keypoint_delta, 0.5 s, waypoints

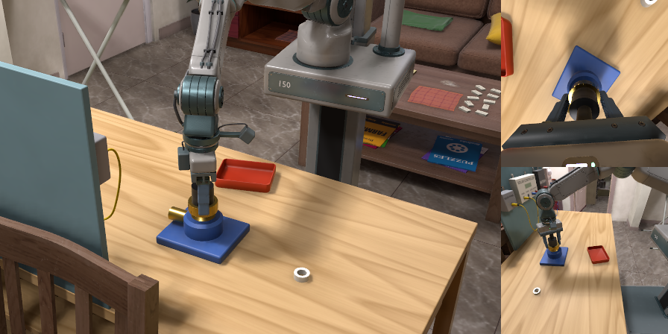R -85 694 1072, -1 100 0, 14 0 -99, 57. Base. Camera 787, 1 50 87, 100 -1 0

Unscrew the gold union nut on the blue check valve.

R501502500456500464544501539 B500500500
